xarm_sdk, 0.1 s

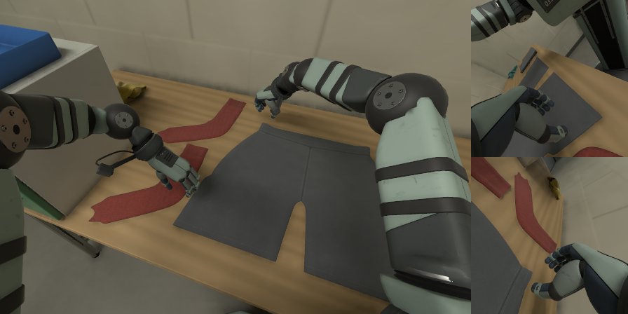R 704 -241 114, 11 -19 -97, 83 55 -1, 40, tips 13 13 104, 18 66 105, 4 66 105, -10 67 102. L 449 58 121, 1 0 -100, 50 87 1, 40, tips 13 -13 104, 18 -65 105, 3 -66 105, -10 -66 102. Base. Head -12 49. Camera 132 -16 579, 64 -13 -75, -20 -98 0
right.set_servo_cartesian([704.4, -241.2, 114.4, -179.3, 12.9, 123.8])
right.set_gripper_position(423)
right.move_thumb(12.8, 12.9, 104.4)
right.move_index(17.5, 65.6, 104.8)
right.move_middle(3.6, 65.7, 105.1)
right.move_ring(-10.1, 66.6, 102.2)
left.set_servo_cartesian([449.2, 58.0, 121.0, 179.7, 0.3, 150.0])
left.set_gripper_position(424)
left.move_thumb(12.6, -12.9, 104.5)
left.move_index(17.5, -65.4, 105.0)
left.move_middle(3.5, -66.2, 105.0)
left.move_ring(-10.1, -66.4, 102.0)
base.move(0.0, 0.0, 0.0)
head.move(-11.6, 48.7)

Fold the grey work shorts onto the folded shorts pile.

right.set_servo_cartesian([712.5, -246.0, 80.0, -179.2, 11.4, 127.0])
right.set_gripper_position(427)
right.move_thumb(12.5, 12.5, 104.4)
right.move_index(18.0, 66.0, 105.0)
right.move_middle(3.6, 66.2, 104.8)
right.move_ring(-10.2, 67.1, 102.1)
left.set_servo_cartesian([438.9, 55.9, 87.1, 179.7, 0.2, 150.0])
left.set_gripper_position(426)
left.move_thumb(12.7, -12.9, 104.2)
left.move_middle(3.4, -66.0, 105.0)
left.move_ring(-10.1, -67.0, 102.0)
